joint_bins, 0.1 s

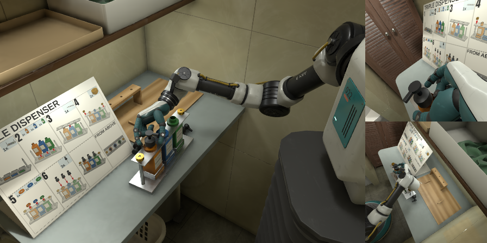R joints 15 32 90 90 -69 9, 498 -213 151, -14 87 -48, 99 17 1, 31, tips 15 15 125, 15 79 126, 6 44 72, -10 41 63, -21 40 57. Torso joints 450. Base. Camera 339 487 808, 6 -77 -63, -100 -8 0

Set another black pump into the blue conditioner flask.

128 128 128 128 128 128 85 128 128 128 128 128 128 128 128 128 128 128 128 128 129 128 128 128 128 128
